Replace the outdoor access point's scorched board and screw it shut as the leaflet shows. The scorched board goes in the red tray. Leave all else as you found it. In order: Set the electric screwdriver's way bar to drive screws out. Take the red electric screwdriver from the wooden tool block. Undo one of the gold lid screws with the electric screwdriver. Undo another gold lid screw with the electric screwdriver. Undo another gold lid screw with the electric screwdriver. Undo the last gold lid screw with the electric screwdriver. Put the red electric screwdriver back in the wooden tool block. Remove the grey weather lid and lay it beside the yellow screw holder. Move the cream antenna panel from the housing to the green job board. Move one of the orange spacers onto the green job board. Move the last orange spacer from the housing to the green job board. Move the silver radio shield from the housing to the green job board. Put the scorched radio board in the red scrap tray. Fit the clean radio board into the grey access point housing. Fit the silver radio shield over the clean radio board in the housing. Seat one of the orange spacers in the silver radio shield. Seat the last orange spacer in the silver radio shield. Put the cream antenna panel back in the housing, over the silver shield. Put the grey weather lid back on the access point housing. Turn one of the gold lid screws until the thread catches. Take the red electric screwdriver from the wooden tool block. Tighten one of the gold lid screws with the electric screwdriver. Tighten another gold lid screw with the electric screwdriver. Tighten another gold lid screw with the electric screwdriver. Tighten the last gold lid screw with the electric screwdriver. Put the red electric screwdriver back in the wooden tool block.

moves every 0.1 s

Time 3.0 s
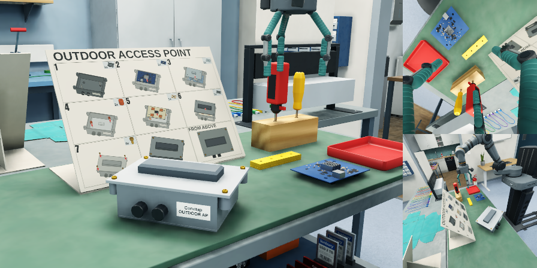C514 R555526492500600500420500440128e590436448

R500500500500500500472
R501499503503502503500
R502498507508504509500
R504497509511506512500
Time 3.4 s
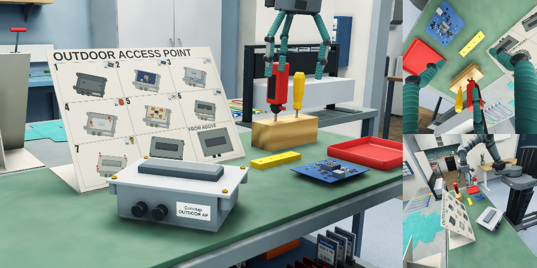C514 R556525494492599508417498444112e594434445

R505497509512507513500
R503498509512506513500
R503499510512506513500
R503499510511506513500
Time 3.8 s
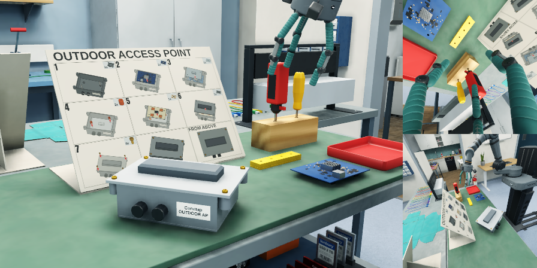C514 R557525498475593528413492451100e605429437

R503499509511506513500
R503500509512506513500
R503500509512506513500
R503501510511506512500
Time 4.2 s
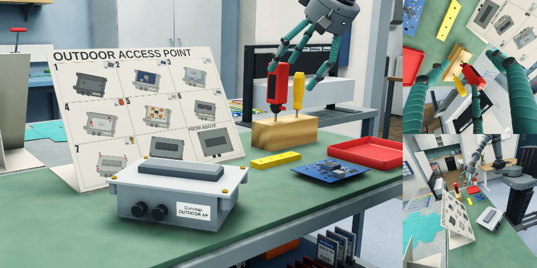C514 R558525502462580546411483457100e613427432

R505503511510505512500
R505504511509504512500e517509512
R505506510509503514500
R502508509510503515500
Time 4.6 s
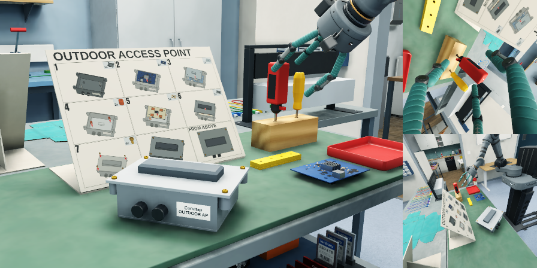C514 R561527507452564560412472461100e619431437

R502511509510503515500e497522517
R503512510510503515500e495529518
R505512510510504516500e490535520
R504512510510504515500
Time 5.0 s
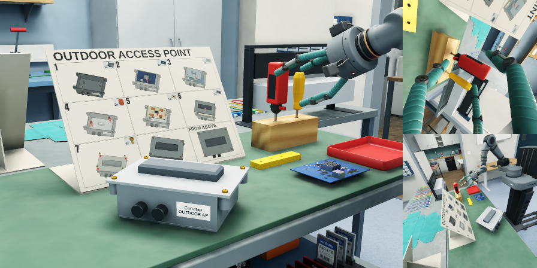C514 R563533511445542572418459461100e616443445

R503513510511504514500
R503512508510503513500
R502507503
hold
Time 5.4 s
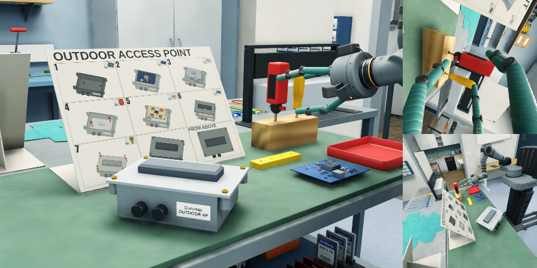C514 R564536514442526577423451459100e611459451

hold
R499500501500500500500
R498500504
R493500512
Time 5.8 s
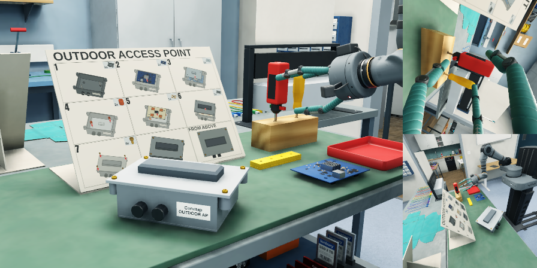C514 R563536515442526578423451459100e611459452

R488500518500499500500
R488500519500498500500
R490500516
R492499511
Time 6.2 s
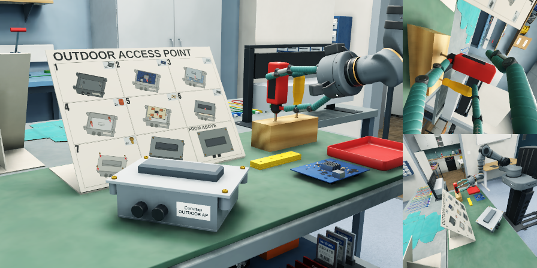C514 R559537523441526576424451457100e610460456

R494499508
hold
hold
hold
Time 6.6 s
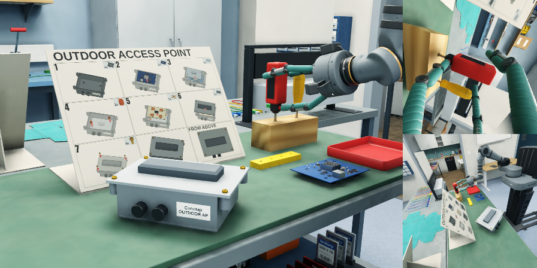C514 R557536525441526576424452457100e610460457

hold
hold
R500501498496502505500
R501501495492504511500
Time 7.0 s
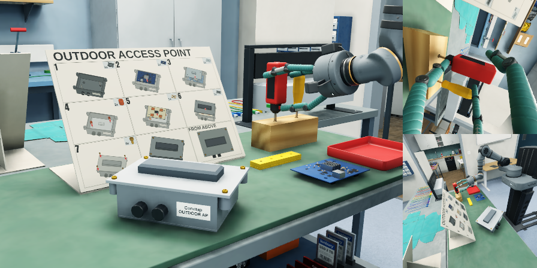C514 R557536524441526577426446461100e610460457

R502500494490504513500
R502500494490504512500
R501501494490504512500
R501501494490504513500
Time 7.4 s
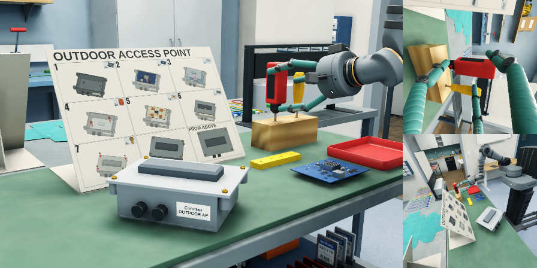C514 R558537521441526577436427476100e610460455

R500500496490504513500
R499500499491504512490
R494500506494503507500
R489500512
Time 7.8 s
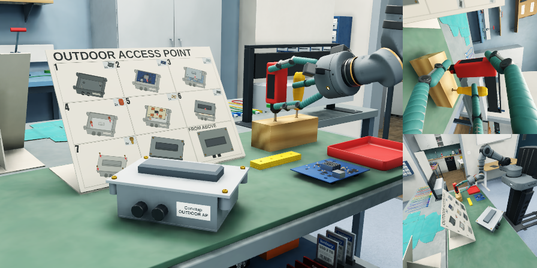C514 R557537522441526577446416487091e610460454

R486500516500500501500
R487500515
R493500509
hold
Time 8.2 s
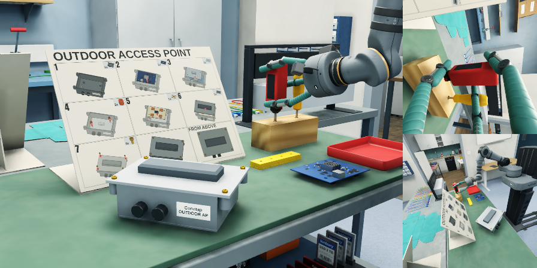C514 R552537527441525577447416487090e607462457

hold
R500500500500500499460
R500500500500500499460
R500500500500500500460
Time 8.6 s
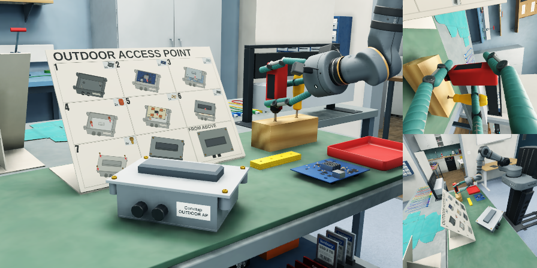C514 R552537527441526577446417487082e607461457

R500500500500500500460
R500500500500500500466
hold
hold
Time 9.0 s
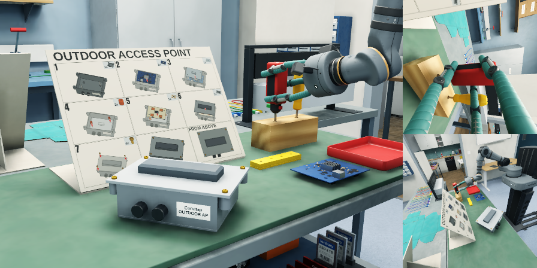C514 R552537527441526577447416487061e607461457

hold
hold
hold
hold
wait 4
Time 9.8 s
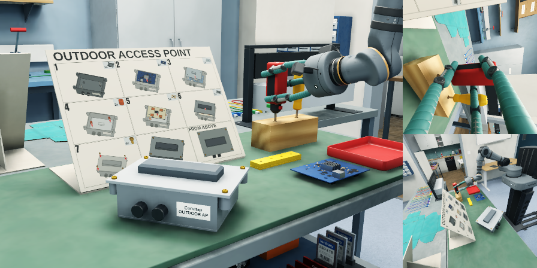C514 R552537527441526577446417487060e607461457

hold
hold
hold
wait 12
R500485500
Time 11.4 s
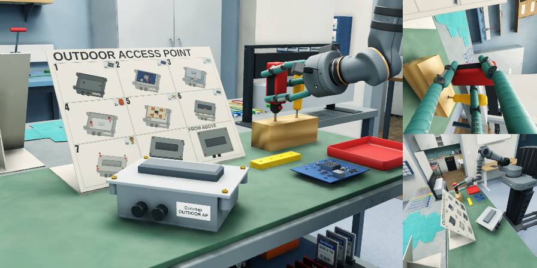C514 R552536527441526577446416487060e607461457

R500470500
R500458499
R499454499502499502500
R498458494501498501500
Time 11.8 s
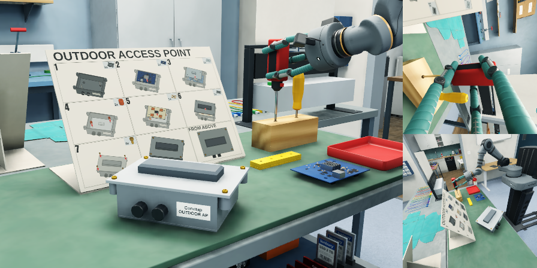C514 R552519527441526576447416487060e613449451

R495461486501495500500
R491474471500489500500
R488488459500483501500
R487497454501481501500
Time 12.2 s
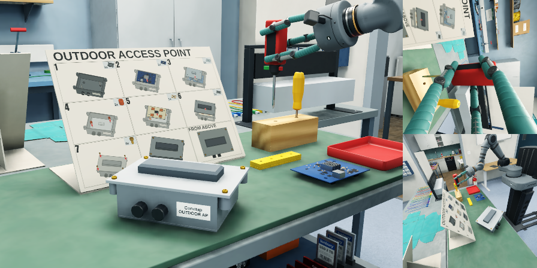C514 R548510513428526564450416478060e620440443

R486500453501481501500
R485500451500480501500
R485500450500480500500
R485500450500480500500
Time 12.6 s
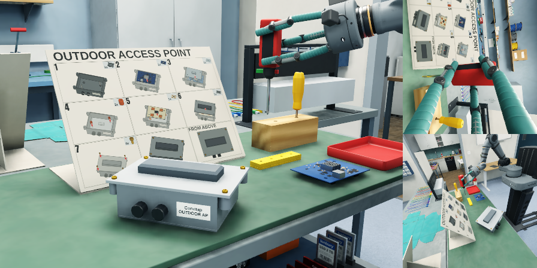C514 R541510492412525541459416464060e623439441

R485500450500480501500
R486500450500480501500
R486500450500480500500
R486500450500480500500
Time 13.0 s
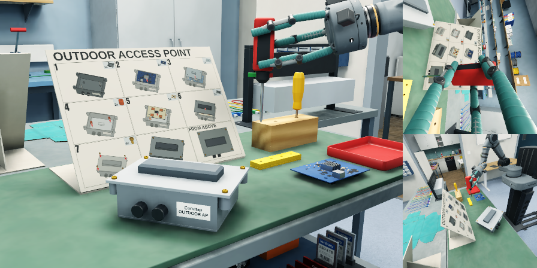C514 R535510470404525513472416454060e623439440

R487500450501480501500
R487500450500481501500
R487499450500481500500
R487499450500480500500
